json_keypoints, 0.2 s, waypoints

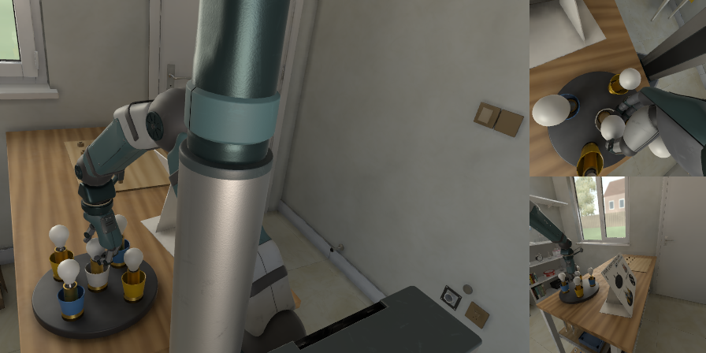R 602 111 154, 55 23 -80, -74 -31 -60, 36, tips 7 20 124, 23 71 125, 4 70 125. Base. Camera -235 280 796, 71 -55 -44, -55 -82 14
{"arm": {"points": [535.6, 83.0, 250.1, 622.3, 119.6, 170.7, 581.2, 102.3, 137.4], "thumb": [7.3, 20.1, 123.6], "index": [22.6, 71.1, 125.3], "middle": [3.9, 70.4, 124.8]}, "base": [0.0, 0.0, 0.000]}

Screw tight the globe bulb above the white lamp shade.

{"arm": {"points": [536.6, 81.6, 249.0, 618.2, 115.2, 165.1, 588.0, 102.7, 140.6], "thumb": [20.4, 36.6, 120.6], "index": [20.8, 61.3, 123.3], "middle": [3.8, 66.3, 123.8]}}
